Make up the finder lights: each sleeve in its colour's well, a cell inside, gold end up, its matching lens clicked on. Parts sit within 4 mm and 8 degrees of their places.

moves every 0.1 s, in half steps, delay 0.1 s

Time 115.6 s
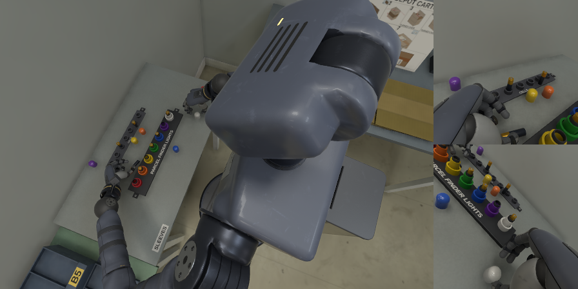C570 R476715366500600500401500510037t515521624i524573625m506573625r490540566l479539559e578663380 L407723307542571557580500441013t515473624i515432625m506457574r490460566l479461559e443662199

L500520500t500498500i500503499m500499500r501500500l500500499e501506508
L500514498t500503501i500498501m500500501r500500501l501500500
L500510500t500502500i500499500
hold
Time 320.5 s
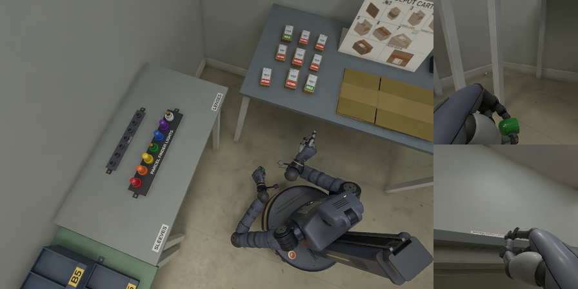C570 R618771358521511597548412499000t533578595i529610622m505541564r490537559l478538554e632856335 L579877338539573557554532422012t515473624i515437626m507455563r489457556l478458551e535875224

Le559546487
Le547534491
hold
hold
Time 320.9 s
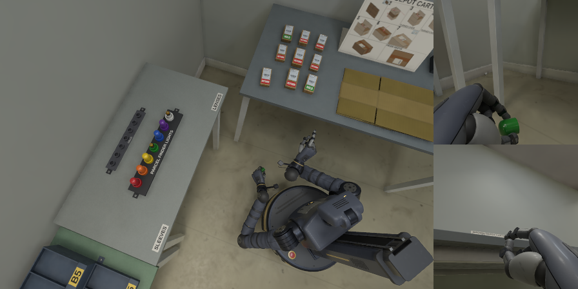C570 R618771358521511597548412499000t533578595i529610622m505541564r490537559l478538554e632856335 L579877337539573557554532422012t515473624i515437626m507455563r489457556l478458551e543882223

hold
B503500503
B512500511
B524500524
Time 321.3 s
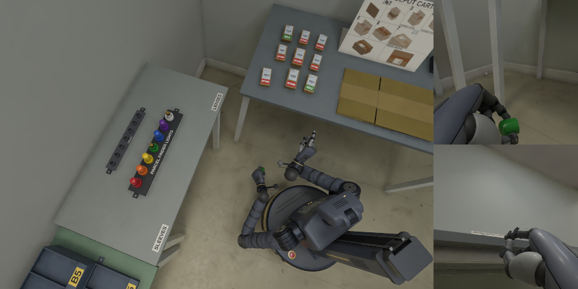C570 R616771359520511597548412500000t533578595i529610622m505541564r490537559l478538554e630856337 L577877338538573557555532423012t515473624i515437626m507455563r489457556l478458551e543882223

B535501536
R498500500 B545502546
L498500500 B554503552
B560503557
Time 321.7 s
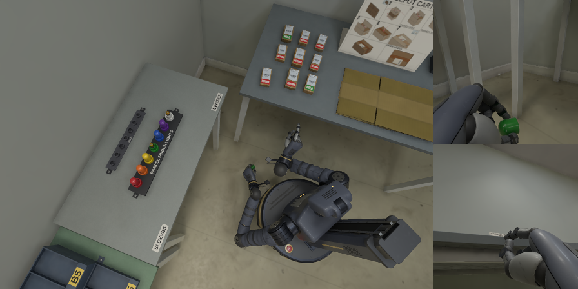C570 R590771370507511599548412506000t533578595i529610622m505541564r490537559l478538554e607856349 L555877344530573562565532431012t515473624i515437626m507455563r489457556l478458551e536882225

R498500500 B563503561
B565504564
B565504565
B562504561
